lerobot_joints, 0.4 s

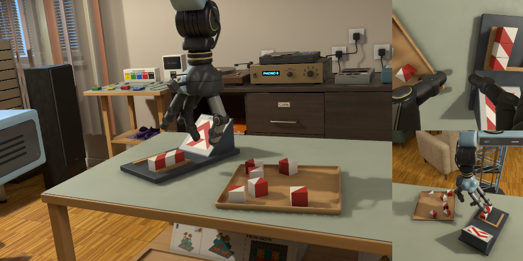R joints 32 40 16 109 -15 33 -67, 659 -197 109, 1 3 -100, 50 87 4, 39, tips 0 -32 176, 30 123 158, 0 30 178, -30 125 157. Torso joints 527. Camera -309 -526 380, 91 33 -25, 32 -94 -9
{"j1.pos": 31.8, "j2.pos": 39.7, "j3.pos": 16.2, "j4.pos": 108.8, "j5.pos": -15.0, "j6.pos": 33.4, "j7.pos": -66.7, "grip.pos": 26, "thumb_x.pos": 0.0, "thumb_y.pos": -32.4, "thumb_z.pos": 176.4, "index_x.pos": 30.3, "index_y.pos": 123.3, "index_z.pos": 158.3, "middle_x.pos": 0.0, "middle_y.pos": 29.9, "middle_z.pos": 177.7, "ring_x.pos": -30.3, "ring_y.pos": 124.8, "ring_z.pos": 157.0, "t1.pos": 527.1}

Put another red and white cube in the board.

{"j1.pos": 38.4, "j2.pos": 44.5, "j3.pos": 16.2, "j4.pos": 101.0, "j5.pos": -15.8, "j6.pos": 36.6, "j7.pos": -74.1, "grip.pos": 26, "thumb_x.pos": 0.0, "thumb_y.pos": -32.9, "thumb_z.pos": 176.3, "index_x.pos": 30.3, "index_y.pos": 124.9, "index_z.pos": 157.2, "middle_x.pos": 0.0, "middle_y.pos": 30.0, "middle_z.pos": 177.7, "ring_x.pos": -30.3, "ring_y.pos": 124.1, "ring_z.pos": 156.9, "t1.pos": 527.1}
